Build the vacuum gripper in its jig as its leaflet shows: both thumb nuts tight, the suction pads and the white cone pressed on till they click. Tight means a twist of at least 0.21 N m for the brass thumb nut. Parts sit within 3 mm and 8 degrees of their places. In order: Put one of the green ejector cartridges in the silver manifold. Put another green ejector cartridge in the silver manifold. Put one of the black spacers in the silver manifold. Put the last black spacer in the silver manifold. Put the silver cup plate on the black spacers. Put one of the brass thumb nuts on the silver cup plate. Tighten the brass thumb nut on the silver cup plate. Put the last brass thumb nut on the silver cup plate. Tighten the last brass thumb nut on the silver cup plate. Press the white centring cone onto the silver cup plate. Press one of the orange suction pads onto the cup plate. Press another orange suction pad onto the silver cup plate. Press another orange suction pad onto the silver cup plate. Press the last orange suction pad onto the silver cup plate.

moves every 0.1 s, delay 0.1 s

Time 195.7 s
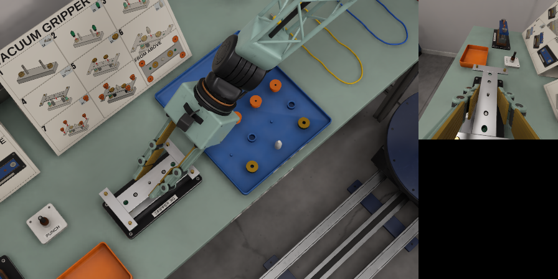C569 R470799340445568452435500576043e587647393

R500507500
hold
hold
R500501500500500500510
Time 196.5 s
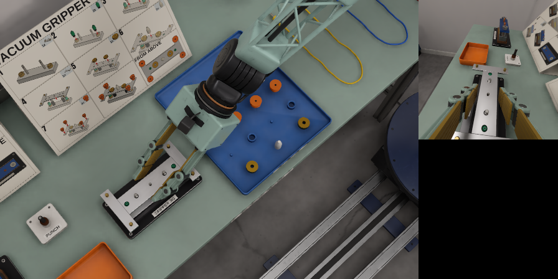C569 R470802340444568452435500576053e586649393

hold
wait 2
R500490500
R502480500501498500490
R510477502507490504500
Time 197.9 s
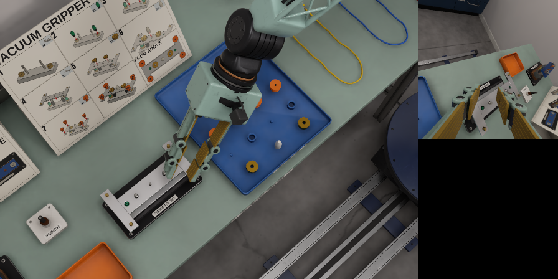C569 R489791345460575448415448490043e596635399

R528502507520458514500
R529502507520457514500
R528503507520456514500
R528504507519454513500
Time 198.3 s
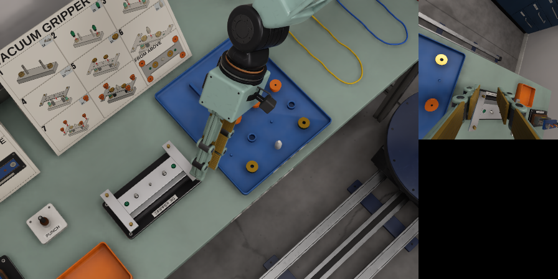C569 R502791348473583451456444430043e599631400

R528505507519453512500
R528506506518453511500
R527507505518453510500
R525510506517453509500
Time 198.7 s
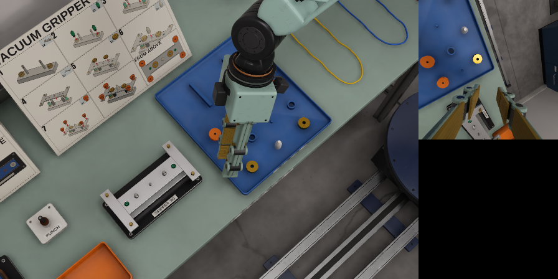C569 R514793350487591461525465410043e603629398

R524512506516453508500
R522514506516453506500
R520515505516454505500
R514516503515455504500
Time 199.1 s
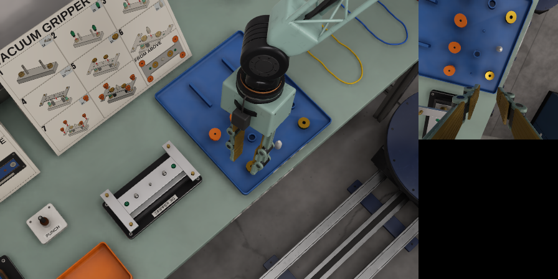C569 R524798353497597477583490445043e604628392

R509514502514457503500
R504513501514459503500
R502511500512463502500
R501507500508477501500
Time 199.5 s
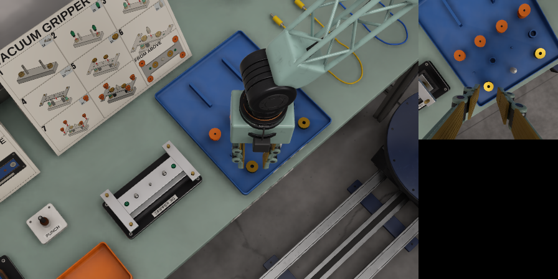C569 R527804354500600495600500506043e603631383

hold
hold
hold
R500507499
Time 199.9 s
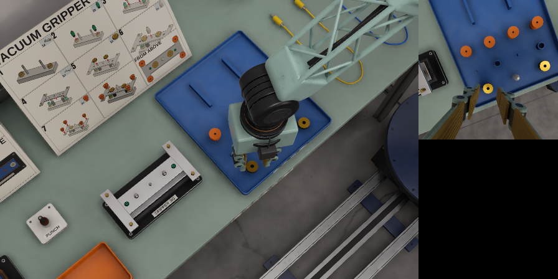C569 R527805354500600500598500519043e603633379

R500513499
R499516500
R500514501
R500513500
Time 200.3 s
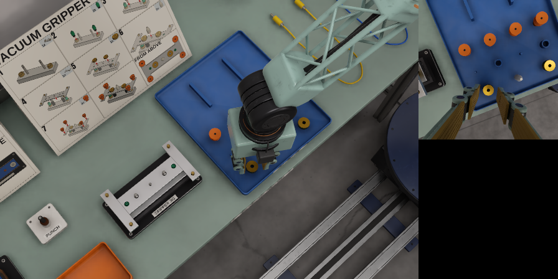C569 R527810354500600500598500518043e600636378

R500513500
R500508500
hold
hold
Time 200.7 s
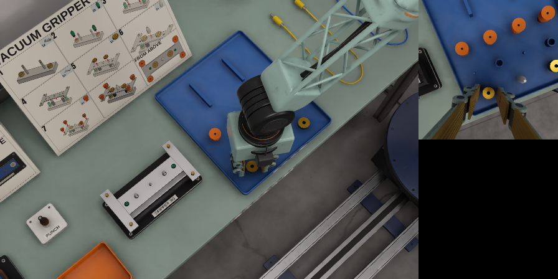C569 R527815354500600500598500518043e598638378

R501499500500500500460
R500500500500500500460
R500500500500500500460
R500500500500500500461
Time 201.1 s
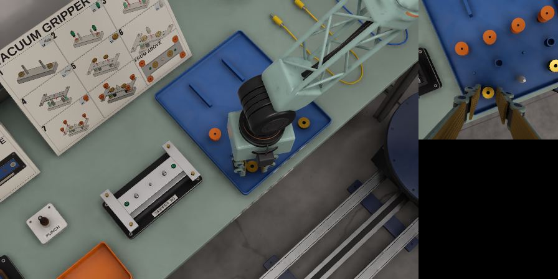C569 R527815354500600500598500518033e598638378

hold
R500500500
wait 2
R500489500500499500500
R500477500500497500500
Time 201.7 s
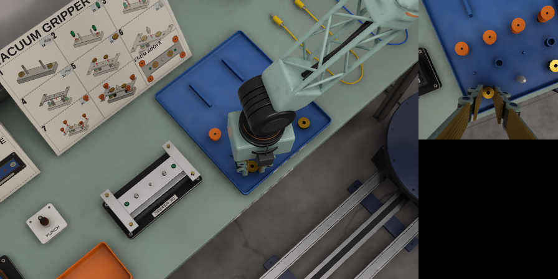C569 R527814354500600500598500518027e598638378

R500463500500490500500
R498457499500482499500
R489456496501478499500
R477462492501476499500
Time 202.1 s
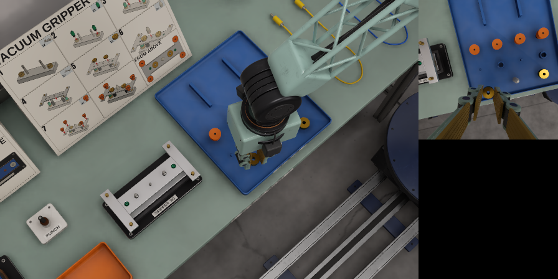C569 R526798354499600499593501537027e605630380

R464478488501475499500
R455493485500474499500
R451502483499473500500
R451503483499472501500
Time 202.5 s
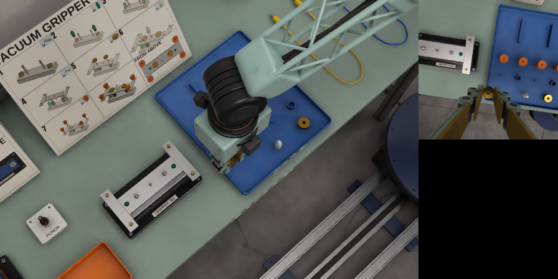C569 R510789348502600501571498570027e602634379

R451502484499472503500
R451503484499473503500
R451503483499473503500
R450504483499474502500
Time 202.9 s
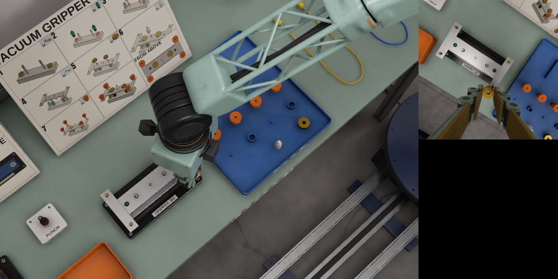C569 R489789341502600501536498593027e590650375

R452504483499475502500
R455504485499477503500
R465503488499480503500
R476502492499485503500
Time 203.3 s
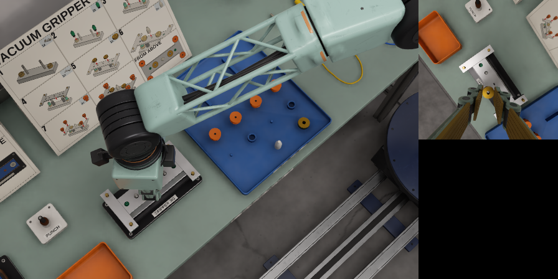C569 R470790335502600501500499600027e577671370

R487502495499492502500
hold
hold
hold
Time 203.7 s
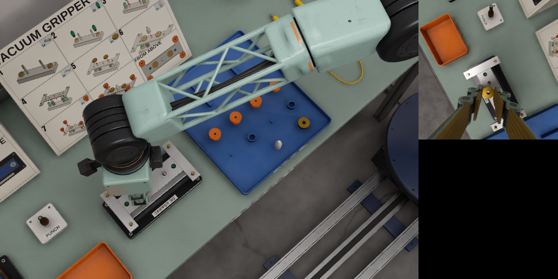C569 R465790333501600500490500599027e574679369

R493505500
R488511499
R490515498
R495513499
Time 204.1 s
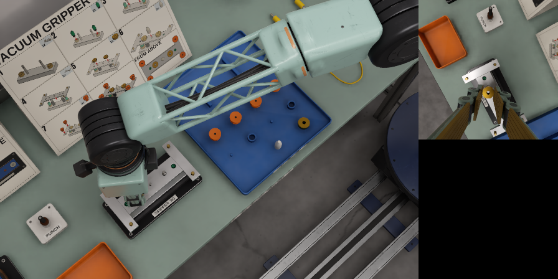C569 R462793333501600500490500599027e572683369

R498510500
R500507500
R500504499
hold
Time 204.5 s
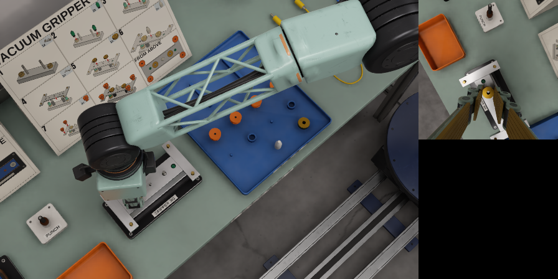C569 R462797333500600501490499599027e571687368

hold
R500502499500517500500
R500502499499534500500
R500502499499540500500
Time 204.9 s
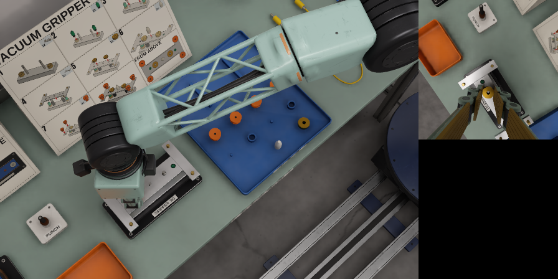C569 R461797333500600500508500600027e571686369

R500502499500541500500
R500502499500541500500
R500502499500541500500
R500502499500541500500
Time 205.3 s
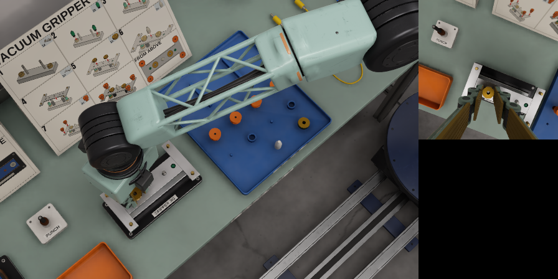C569 R461797333500600500564500577027e571686369

R500502499500541500500
R500502499499541500500
R500502499499541500500
R500501499500541500500
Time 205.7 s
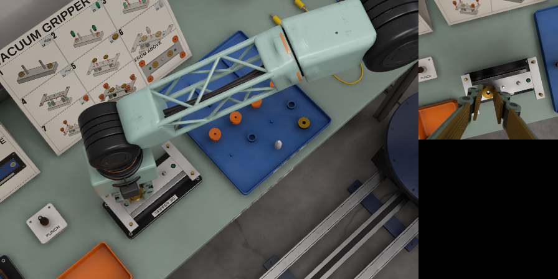C569 R461797333500600500597500524027e571686369

R501501499500541500500
R501501499500541500500
R501501500500541500500
R501501500500540499500
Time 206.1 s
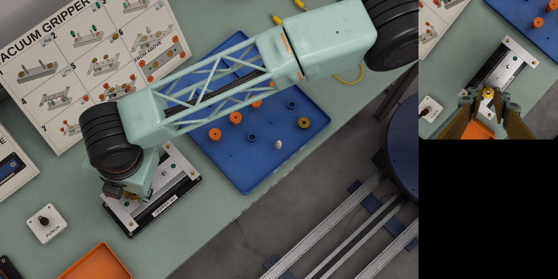C569 R461797333500600500593501462027e571686369

R501501499499540499500
R501501499499541499500
R501501499500541500500
R501501499500541499500
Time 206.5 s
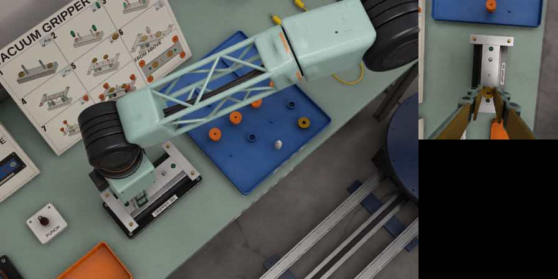C569 R461797333500600500553500415027e571686369

R501501499500541499500
R501501499499541499500
R502501499499541500500
R501501499499541500500
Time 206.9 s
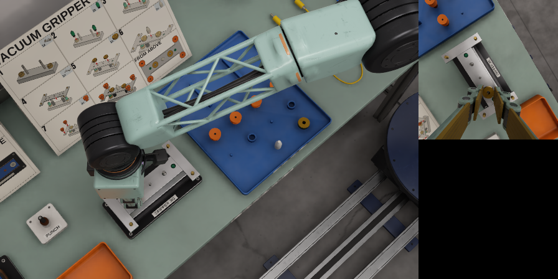C569 R461797333500600500493500400027e571687369

R502501499500541499500
R501501498500540499500
R501501498499541500500
R501501499499541500500
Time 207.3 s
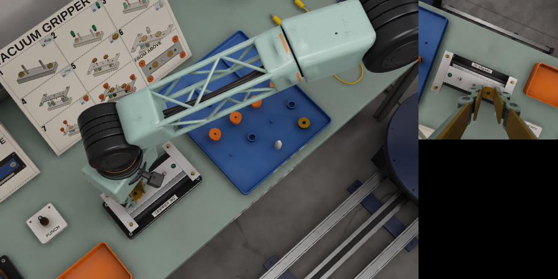C569 R461797333500600501436500423027e571687369

R501501499500541499500
R501501498500541499500
R501501498499541500500
R501501498499540500500
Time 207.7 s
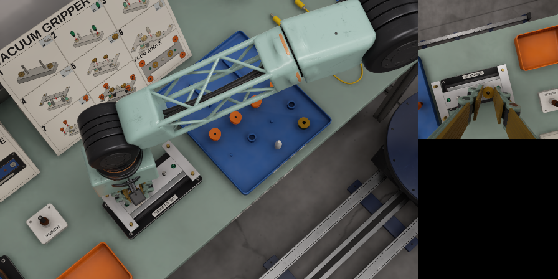C569 R461797333500600501403500475027e571687369

R500501498500540500500
R500501498500541500500
R501501498499541500500
R500501498499541500500
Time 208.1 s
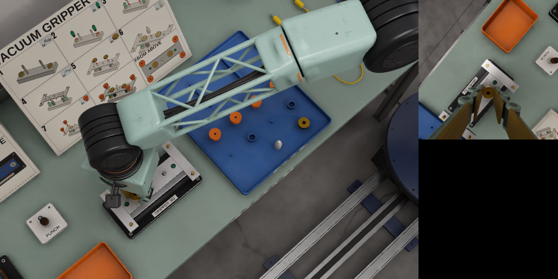C569 R461797333500600501407500537027e571686368

R500501498499541500500
R500501498500541500500
R500501498499531500500
R500501498499515500500
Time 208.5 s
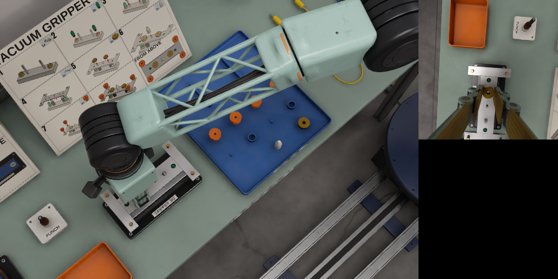C569 R461797333500600501445500583027e571686369

hold
hold
R500501498500500500510
R500501498500500500509
hold
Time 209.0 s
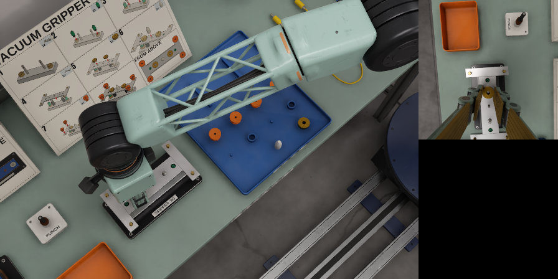C569 R461797333500600500451500587027e571686369

hold
R500499501500499500500
R500500500500492500500
R500500500500484500500
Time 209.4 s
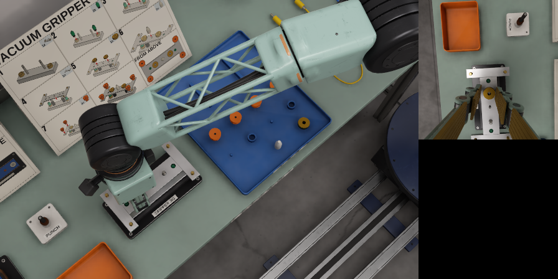C569 R461797333500600500450500587036e571686368

R500500500500473500500
R500500500500464500500
R500500500500461500500
R500500500500461500500
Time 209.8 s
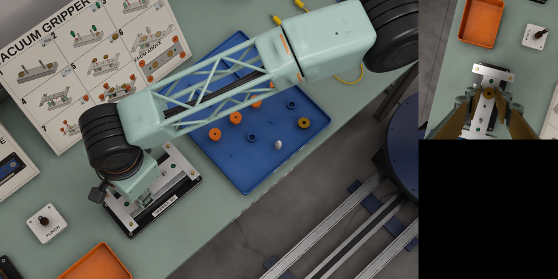C569 R461797333500600500421500561036e571686368

R500500500500461500500
R500500500500461500500
R500500500500461500500
R500500500500461500500
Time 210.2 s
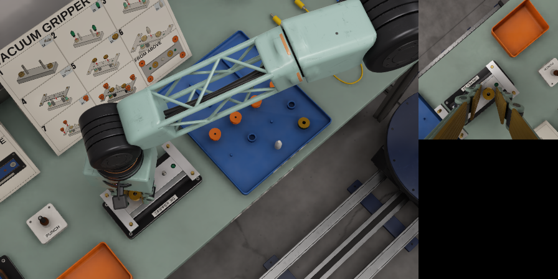C569 R461798333500600500400500505036e571686369

R500500500500461500500
R500500500500461500500
R500500500500461500500
R500500500500461500500
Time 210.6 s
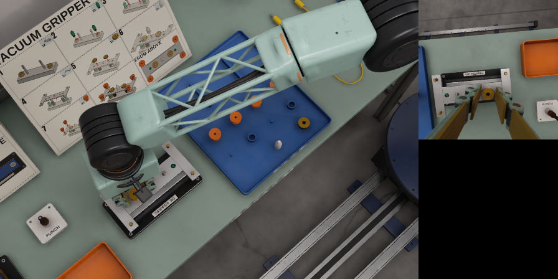C569 R461797333500600500415500447036e571686369

R500500500500461500500
R500500500500461500500
R500500500500461500500
R500500500500461500500
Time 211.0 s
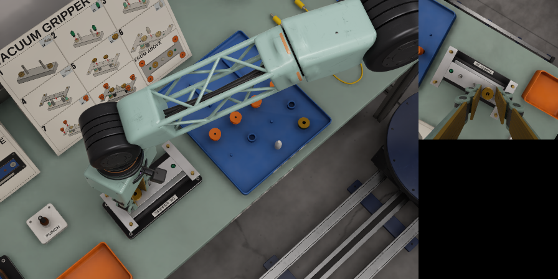C569 R461797333500600500461500408036e571686369

R500500500500461500500
R500500500500461500500
R500500500500461500500
R500500500500461500500
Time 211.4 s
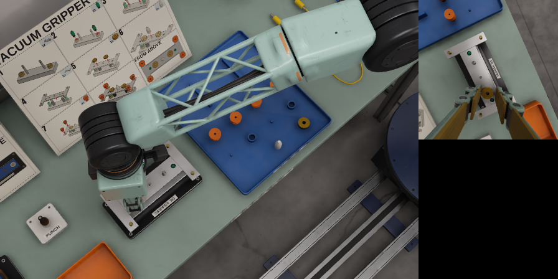C569 R461797333500600500520500402036e571686369

R500500500500460500500
R500500500500460500500
R500500500500461500500
R500500500500461501500
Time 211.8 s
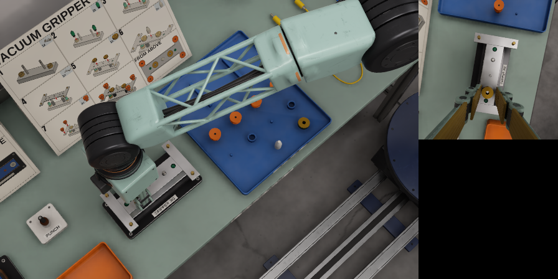C569 R461797333501600500573499432036e571687369

R500500500500461501500
R500500500500461500500
R500501500500461500500
R500500500500461500500
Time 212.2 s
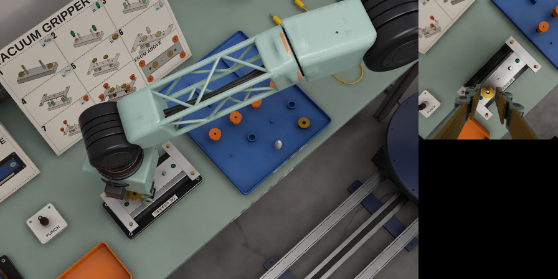C569 R461797333500600500599500486036e571686369

R500499500500461500500
R500500500500461500500
R500501500500461500500
R500499500500461501500
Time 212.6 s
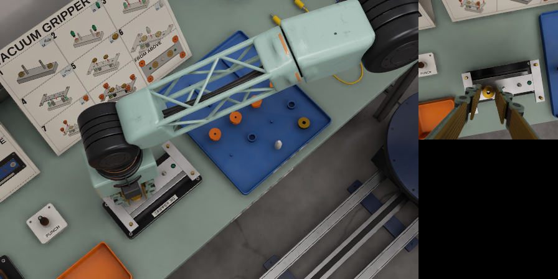C569 R461798333501600500589500545036e571687369

R500500500500461500500
R501500500500461500500
R500501500500461500500
R500500500500461500500
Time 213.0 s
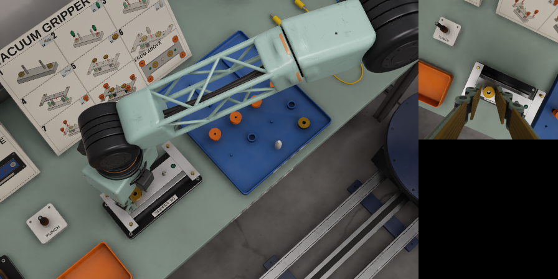C569 R461798333500600500548500588036e571686369

R500500500500461500500
R500500500500466500500
R500499500500481500500
hold
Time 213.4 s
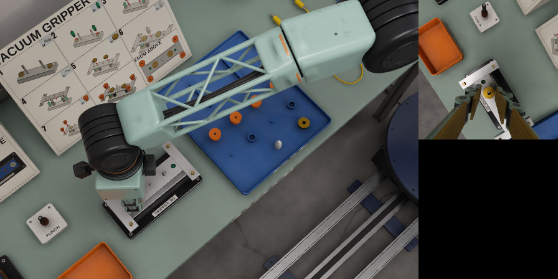C569 R462798333500600500492500600036e571687369

hold
R500501500500501500479
hold
R500500500
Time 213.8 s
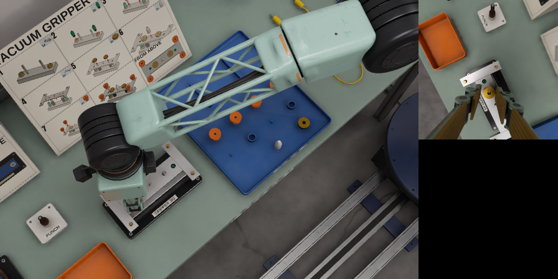C569 R461797333500600500487500599036e571687369

hold
hold
hold
R500499499500505500500
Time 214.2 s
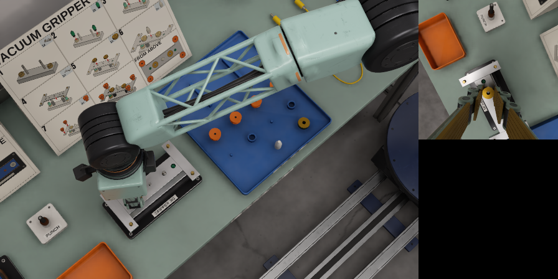C569 R461798333500600500488500599027e571687369

R500499499500520500500
R500499499500533500500
R500499499500539500500
R500499499500540500500
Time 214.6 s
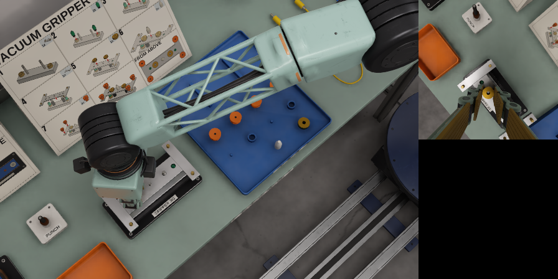C569 R461798333500600500515500599027e571687369

R500499499500539500500
R500499499500539500500
R500499499500540500500
R500499499500540500500
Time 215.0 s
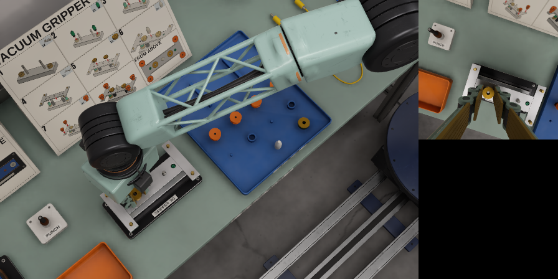C569 R461798333500600500569500573027e571686369

R500499499500539500500
R500499499500539500500
R500499499500539500500
R501499499500538500500
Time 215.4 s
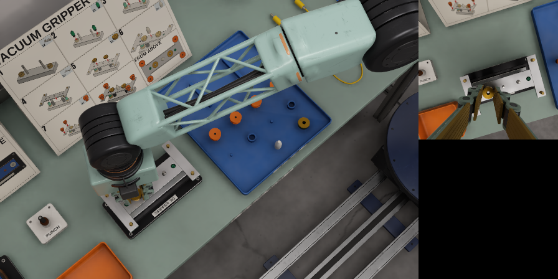C569 R461798333500600500598500520027e571686369

R501499499500538500500
R501499500499539499500
R501499500499539499500
R501499500499539499500
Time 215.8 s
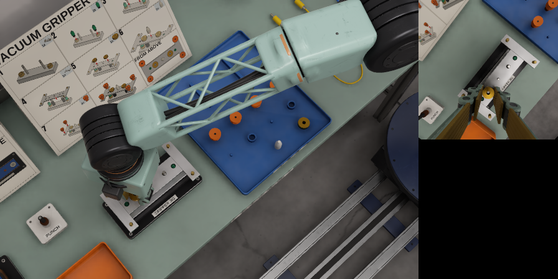C569 R461798333500600500592501461027e571686369

R501499499500539500500
R501499499500539499500
R501499499500539499500
R501499500499539499500
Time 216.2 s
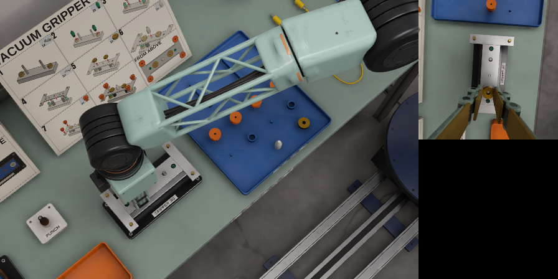C569 R461798333500600501554501416027e571686368

R501499499499539500500
R501499499499539500500
R501499499500539500500
R501499499500539500500
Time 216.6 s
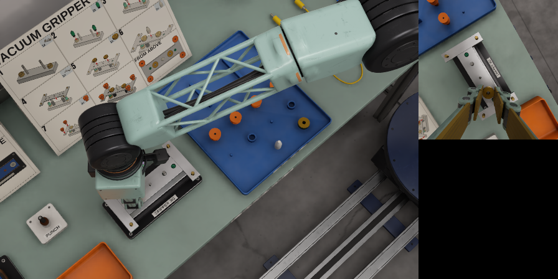C569 R461798333500600500496500400027e571686369

R501499499499539499500
R500499499499539499500
R500499500499539500500
R500499499500539500500
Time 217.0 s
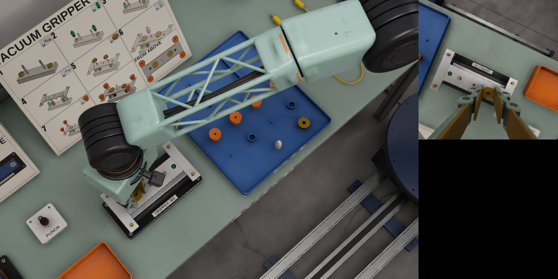C569 R461798333500600500440500420027e571687369

R500499499500538500500
R500499499500538500500
R500499499500539500500
R500499499500539499500
